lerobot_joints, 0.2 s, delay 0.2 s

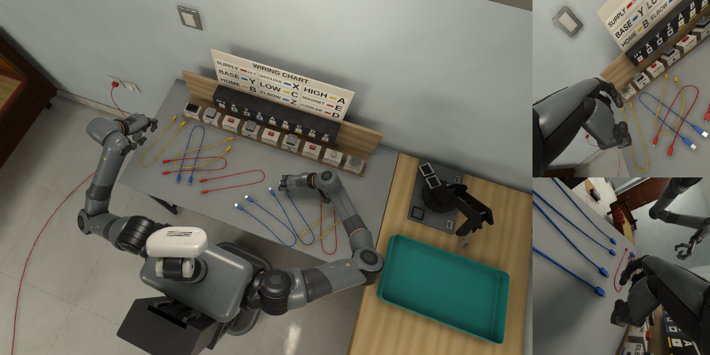R joints 57 66 -83 89 -32 52 39, 517 -105 870, 33 42 -84, -63 77 14, 17, tips 17 23 107, 26 69 109, 6 44 75, -13 41 67. L joints -11 54 43 137 69 -99 17, 402 440 1085, 0 0 -100, -100 0 0, 16, tips 18 -24 107, 26 -69 108, 6 -44 75, -13 -40 67. Torso joints 645. Base. Camera 95 -193 2108, 31 14 -94, 41 -91 0
{"right_j1.pos": 56.9, "right_j2.pos": 66.5, "right_j3.pos": -82.9, "right_j4.pos": 88.8, "right_j5.pos": -31.7, "right_j6.pos": 52.0, "right_j7.pos": 38.8, "right_grip.pos": 17, "right_thumb_x.pos": 17.5, "right_thumb_y.pos": 23.3, "right_thumb_z.pos": 107.5, "right_index_x.pos": 26.0, "right_index_y.pos": 68.7, "right_index_z.pos": 108.5, "right_middle_x.pos": 5.6, "right_middle_y.pos": 44.2, "right_middle_z.pos": 75.3, "right_ring_x.pos": -13.1, "right_ring_y.pos": 40.6, "right_ring_z.pos": 66.6, "left_j1.pos": -11.5, "left_j2.pos": 54.2, "left_j3.pos": 42.9, "left_j4.pos": 137.0, "left_j5.pos": 68.5, "left_j6.pos": -99.0, "left_j7.pos": 16.8, "left_grip.pos": 16, "left_thumb_x.pos": 17.5, "left_thumb_y.pos": -24.1, "left_thumb_z.pos": 107.3, "left_index_x.pos": 26.0, "left_index_y.pos": -68.7, "left_index_z.pos": 108.5, "left_middle_x.pos": 5.6, "left_middle_y.pos": -43.8, "left_middle_z.pos": 74.8, "left_ring_x.pos": -13.1, "left_ring_y.pos": -40.1, "left_ring_z.pos": 66.6, "t1.pos": 645.0, "forward.pos": 0.0, "left.pos": 0.0, "turn_left.pos": 0.0}

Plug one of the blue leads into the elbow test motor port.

{"right_j1.pos": 57.5, "right_j2.pos": 60.2, "right_j3.pos": -86.3, "right_j4.pos": 83.5, "right_j5.pos": -31.6, "right_j6.pos": 53.8, "right_j7.pos": 34.1, "right_grip.pos": 17, "right_thumb_x.pos": 17.3, "right_thumb_y.pos": 23.1, "right_thumb_z.pos": 107.5, "right_index_x.pos": 25.9, "right_index_y.pos": 68.8, "right_index_z.pos": 108.6, "right_middle_x.pos": 5.6, "right_middle_y.pos": 44.2, "right_middle_z.pos": 75.5, "right_ring_x.pos": -13.1, "right_ring_y.pos": 40.6, "right_ring_z.pos": 67.3, "left_j1.pos": -11.4, "left_j2.pos": 54.2, "left_j3.pos": 42.9, "left_j4.pos": 137.0, "left_j5.pos": 68.6, "left_j6.pos": -99.0, "left_j7.pos": 16.9, "left_grip.pos": 16, "left_thumb_x.pos": 17.3, "left_thumb_y.pos": -24.4, "left_thumb_z.pos": 107.5, "left_index_x.pos": 25.9, "left_index_y.pos": -68.9, "left_index_z.pos": 108.6, "left_middle_x.pos": 5.6, "left_middle_y.pos": -43.8, "left_middle_z.pos": 75.5, "left_ring_x.pos": -13.1, "left_ring_y.pos": -39.9, "left_ring_z.pos": 67.2, "t1.pos": 644.7, "forward.pos": 0.0, "left.pos": 0.0, "turn_left.pos": 0.0}
